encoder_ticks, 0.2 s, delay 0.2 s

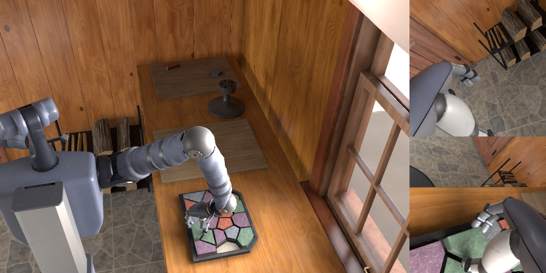R joints 33 139 -123 119 7 47 19, 10 -459 868, 1 3 -100, 71 70 3, 46, tips 15 14 124, 24 75 125, 6 75 125, -10 42 56, -22 41 51. L joints 94 33 -99 136 53 -97 112, 412 84 946, 0 0 -100, -99 -15 0, 85, tips 15 3 125, 24 -97 125, 6 -97 126, -10 -40 66, -21 -39 59. Torso joints 664. Base. Camera -960 -292 2143, 75 -15 -64, -20 -98 0
2427,3626,654,3396,2122,2583,2262,46,15,14,124,24,75,125,6,75,125,-10,42,56,-22,41,51,3121,2418,916,3597,2654,946,3323,85,15,3,125,24,-97,125,6,-97,126,-10,-40,66,-21,-39,59,664,0,0,2048

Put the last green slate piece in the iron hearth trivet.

2426,3628,654,3396,2122,2585,2262,51,15,11,124,23,78,125,6,79,125,-11,43,56,-21,41,51,3121,2418,916,3597,2654,946,3323,85,15,3,125,24,-97,125,6,-97,126,-10,-40,66,-21,-39,59,664,0,0,2048
